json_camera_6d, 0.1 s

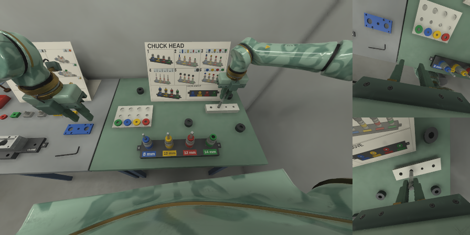R 235 -105 576, 0 54 84, 100 -1 0, 14. L -312 -1 390, 0 55 84, 100 -5 3, 37. Base. Camera 542, 0 -55 -84
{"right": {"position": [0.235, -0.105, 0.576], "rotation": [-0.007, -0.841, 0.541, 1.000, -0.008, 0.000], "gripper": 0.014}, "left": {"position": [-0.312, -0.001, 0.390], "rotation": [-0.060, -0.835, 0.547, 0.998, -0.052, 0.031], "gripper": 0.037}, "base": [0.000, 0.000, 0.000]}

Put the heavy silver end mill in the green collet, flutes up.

{"right": {"position": [0.226, -0.106, 0.537], "rotation": [-0.007, -0.840, 0.543, 1.000, -0.009, 0.000], "gripper": 0.008}, "left": {"position": [-0.312, -0.001, 0.390], "rotation": [-0.060, -0.835, 0.547, 0.998, -0.052, 0.031], "gripper": 0.037}, "base": [0.000, 0.000, 0.000]}
